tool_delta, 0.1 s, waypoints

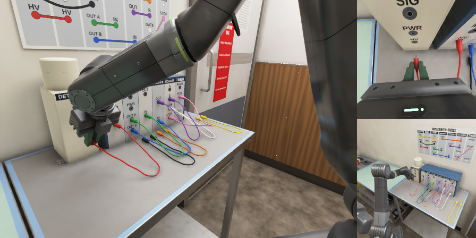R -243 255 469, -39 87 31, 62 0 78, 12. Base. Camera 345, 1 36 93, 100 -3 0

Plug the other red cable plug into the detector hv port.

R502497499498501504488 B500500500
